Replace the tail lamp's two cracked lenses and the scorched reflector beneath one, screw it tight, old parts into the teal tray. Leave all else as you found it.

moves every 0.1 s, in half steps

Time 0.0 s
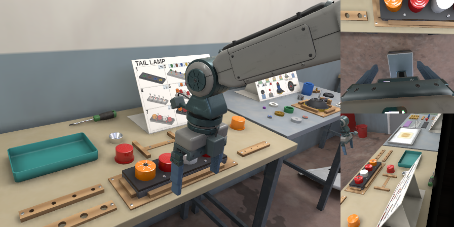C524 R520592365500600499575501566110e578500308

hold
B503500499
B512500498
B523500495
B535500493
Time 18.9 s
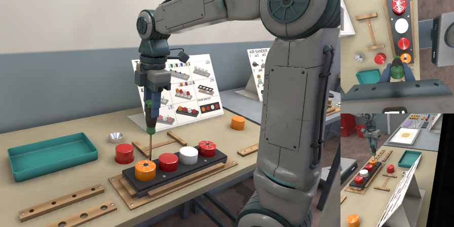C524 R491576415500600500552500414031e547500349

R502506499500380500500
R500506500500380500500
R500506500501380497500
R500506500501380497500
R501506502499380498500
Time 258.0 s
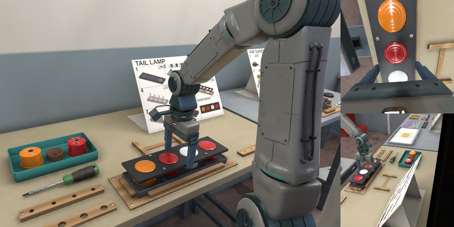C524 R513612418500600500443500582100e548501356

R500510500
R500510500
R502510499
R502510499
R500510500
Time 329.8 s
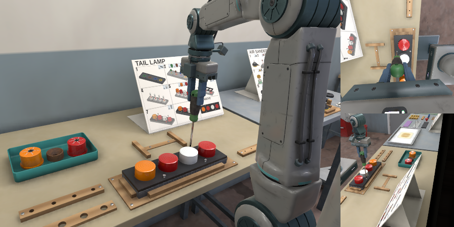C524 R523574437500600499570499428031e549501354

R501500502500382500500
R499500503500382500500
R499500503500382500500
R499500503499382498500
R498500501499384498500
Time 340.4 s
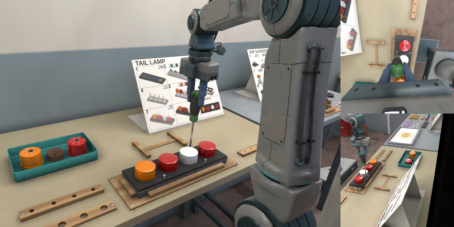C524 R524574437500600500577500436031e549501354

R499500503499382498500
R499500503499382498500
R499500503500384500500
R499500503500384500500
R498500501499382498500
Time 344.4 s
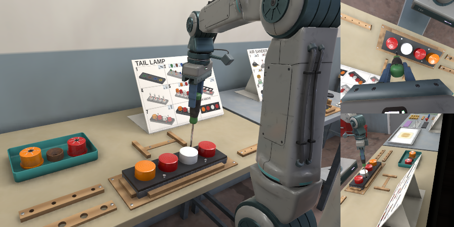C524 R523575436500600500450500413031e549501354

hold
hold
R499500498
R499492498500494500500
R500490500500452500500
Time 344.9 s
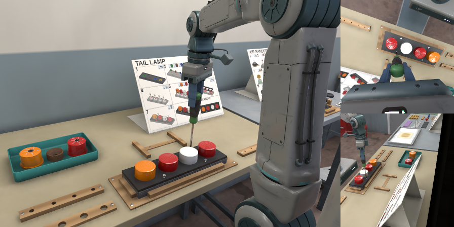C524 R523575436500600500447500415031e549501354

R503492501500408500500
R502498503499388498500
R501500502499382498500
R501500502497382499500
R504500502498382501500
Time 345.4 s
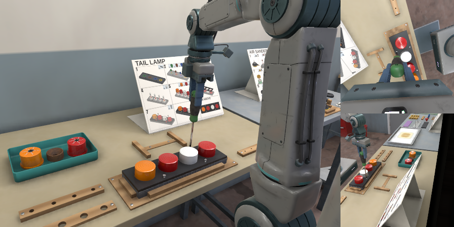C524 R523574436501600499543499410031e549501354

R502500503500382500500
R501500502500382500500
R499500503499382498500
R499500503499384498500
R498500501499384498500
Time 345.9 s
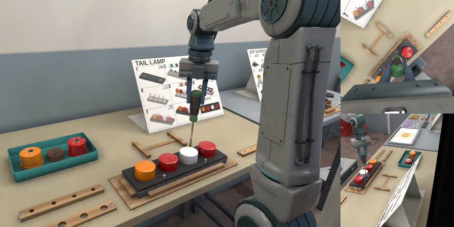C524 R524574437501600500600499497031e549501354

R498500501500382500500
R499500503500382500500
R498500501500382500500
R497500499499382498500
R497500499499382498500
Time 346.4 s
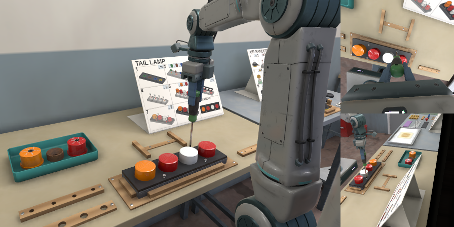C524 R523574437500600500548500588031e549501354

R497500499500382500500
R499498498500382500500
R499498498500382500500
R499500498500382500500
R499500498499382498500
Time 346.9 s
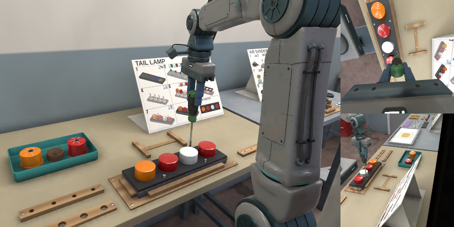C524 R522574437499600500443499582031e549501354

R501502497499390498500
R499510498500432500500
R500518500501484502500
R500512500500544500500
R499512503500590500500
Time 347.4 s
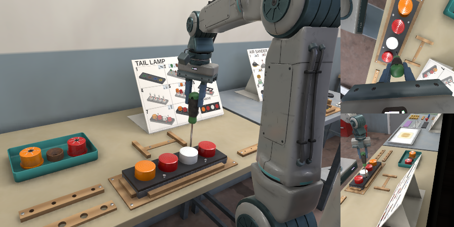C524 R523575437499600501412499548031e549501354

R499512503500610500500
R501512502501614502500
R501512502499614503500
R501512502498616501500
R501512502498616501500
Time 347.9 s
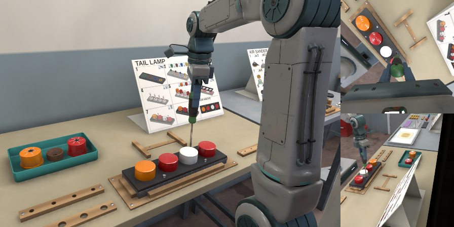C524 R523575437500600501504499600031e549501354

R500512500498616501500
R503512501499616503500
R503512501499610503500
R500512500498570501500
R498512501498528501500
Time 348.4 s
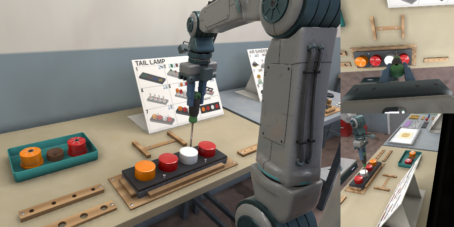C524 R523575437500600501580499560031e549501354

hold
hold
R500512500498530501500
R500512500500558500500
R499512498500568500500
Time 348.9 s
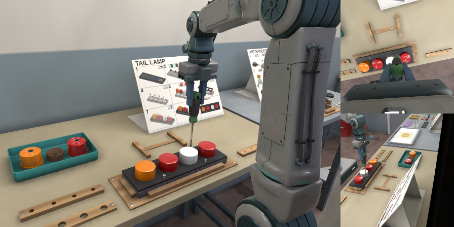C524 R523575437501600501589499546031e549501355

R500512500499564503500
R500512500499542503500
hold
R500512500
hold
hold
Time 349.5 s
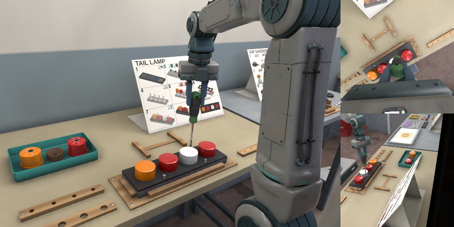C524 R523575437501600501599499514031e549501354

R500510500498494501500
R500506500498482501500
R499492498499480498500
R501474494499478498500
R507456486500450500500
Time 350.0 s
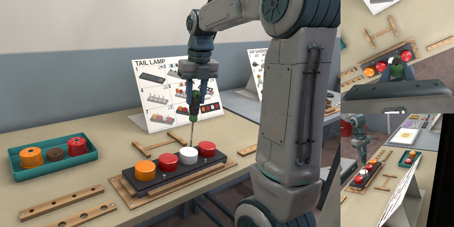C524 R523573437501600500596499529031e549501353

R516452478500416500500
R527466464499398498500
R532486453499394498500
R533502452499392498500e535498454
R531514456499394498500
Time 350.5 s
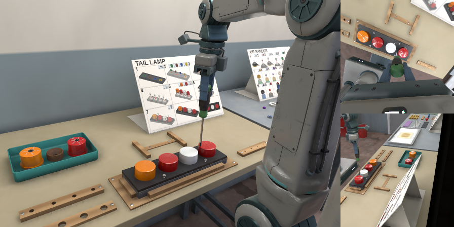C524 R530566427500600501537499593031e556500342

R523528469497404499500
R517532482499422498500
R507522493500456500500
hold
R500500500500498500500
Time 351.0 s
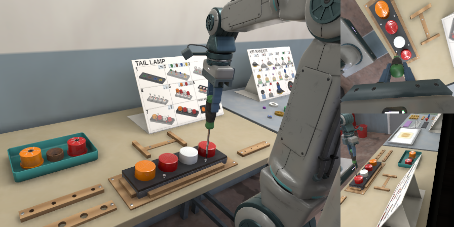C524 R534572422500600501481499598031e560500338

hold
R500500500
R497504499
R497508499
R497514499
R499518498500506500500
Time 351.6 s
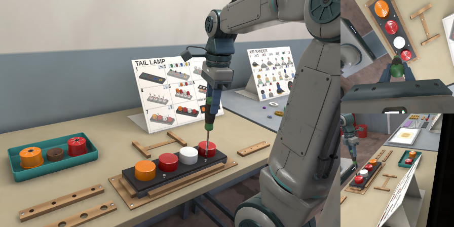C524 R534574422500600501481499598031e559500339

R500512500500544500500
R501510502500584500500
R502508503498604501500
R504508502501608502500
R503508501501608502500
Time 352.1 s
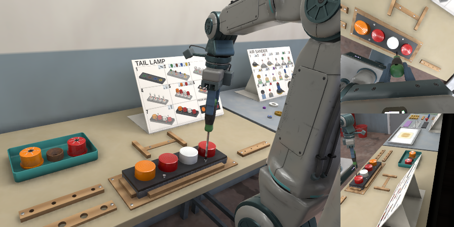C524 R534574422500600500550500587031e558500339

R503508501501608502500
R503508501500608500500
R503508501500608500500
R502508499501608502500
R503508498501608502500
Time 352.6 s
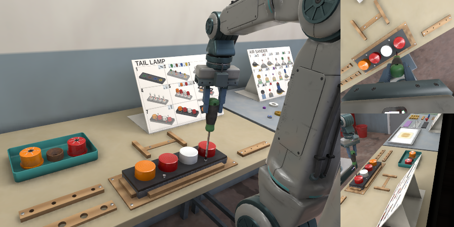C524 R535574422500600500600500505031e557500339

R502508499501608502500
R502508499500600500500
R500508500500564500500
hold
hold
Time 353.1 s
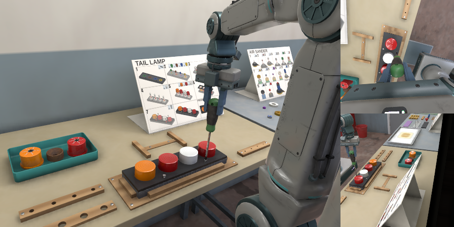C524 R535574422500600500581500441031e557500338

R500508500
hold
R500498500
R499490498500494500500
R499490498500456500500
R498494501500414500500
R498498504500394500500
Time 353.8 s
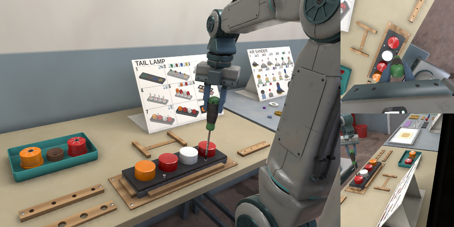C524 R535573421500600500595500470031e557500338

R499500503499392498500
R499500503499392498500
R497500502500390500500
R498500501500390500500
R497500499500390500500
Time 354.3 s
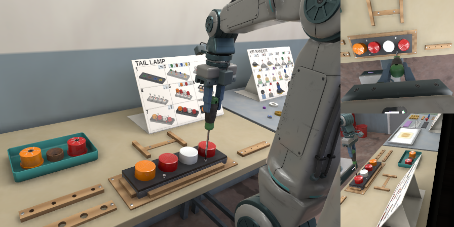C524 R534573422500600500575500566031e558500339

R497500499500392500500
R497500499499392498500
R499498498501390497500
R499500498500390500500
R499500498500390500500
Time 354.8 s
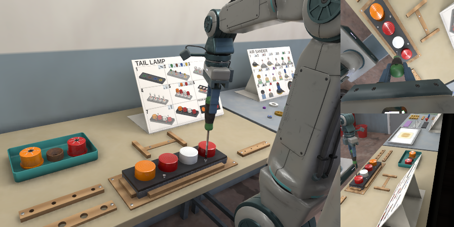C524 R533573422500600500483500599031e559500339

R499500498500390500500
R501500497500392500500
R501502497499400498500
R501508497499436498500
R500516500500484500500
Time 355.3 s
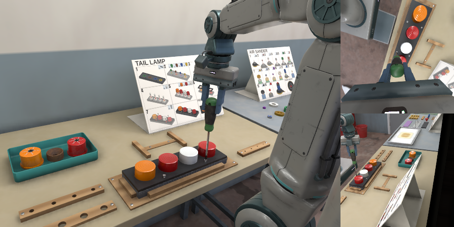C524 R533574421500600500414500552031e560500339

R500512500501544502500
R499508503500594500500
R499508503500616500500
R500508504500620500500
R501508502501620502500
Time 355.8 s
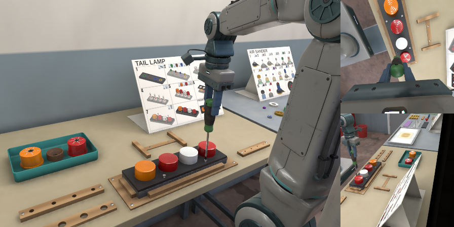C524 R533575422500600501462499592031e559500339

R501508502500620500500
R500510500498620501500
R502510499499620503500
R502510499499620503500
R500510500499620503500
